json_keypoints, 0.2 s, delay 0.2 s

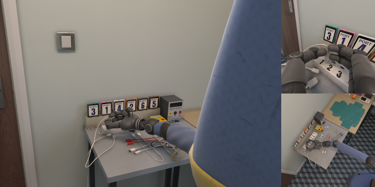R 965 -342 81, 97 20 -14, 21 -97 14, 2, tips 0 -14 159, 15 7 158, -15 14 159. Base. Camera 48 349 602, 67 -67 -31, -70 -72 4
{"arm": {"points": [848.0, -365.1, 97.2, 962.1, -330.9, 79.0, 966.9, -352.4, 82.1], "thumb": [0.0, -14.3, 159.4], "index": [15.2, 7.3, 157.6], "middle": [-15.2, 13.5, 159.3]}, "base": [0.0, 0.0, 0.000]}

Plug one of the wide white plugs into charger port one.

{"arm": {"points": [857.6, -363.8, 93.1, 972.4, -330.3, 78.7, 976.6, -349.7, 81.1], "thumb": [0.0, -5.1, 153.2], "index": [15.2, 5.5, 156.2], "middle": [-15.2, 5.7, 156.1]}, "base": [-0.1, 0.2, 0.000]}
